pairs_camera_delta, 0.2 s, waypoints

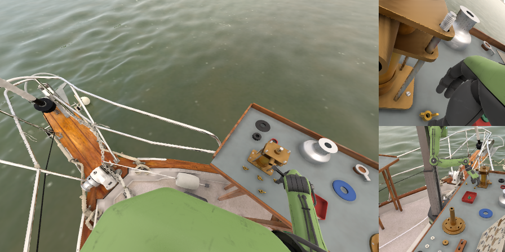R 489 281 668, 0 55 84, 90 -36 24, 46, tips 15 16 124, 24 77 126, 6 77 125, -10 41 66. Base. Camera 772, 0 -55 -83

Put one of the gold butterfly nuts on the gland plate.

position x=+0 y=+8 z=+10 rotation rx=+0.0 ry=-1.0 rz=-1.5 grip=-8 thumb thumb_x=+0 thumb_y=+4 thumb_z=+0 index index_x=+0 index_y=-5 index_z=+0 middle middle_x=+0 middle_y=-5 middle_z=+0 ring ring_x=+0 ring_y=+0 ring_z=+0 | base forward=+0 left=+0 turn_left=+0.0
